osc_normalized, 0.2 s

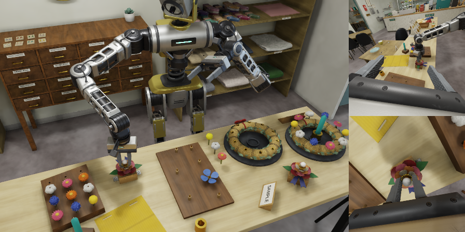R 473 -344 91, -1 -1 -100, -20 -98 1, 27. L 387 -12 391, 47 -83 -29, -86 -35 -37, 110. Base. Camera 1310 -348 975, -76 19 -62, 24 97 0

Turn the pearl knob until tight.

[0.000, 0.002, 0.002, 0.000, -0.004, 0.469, 0.51, 0.000, 0.000, 0.000, 0.000, 0.000, 0.000, -1.00, 0.000, 0.000, 0.000]
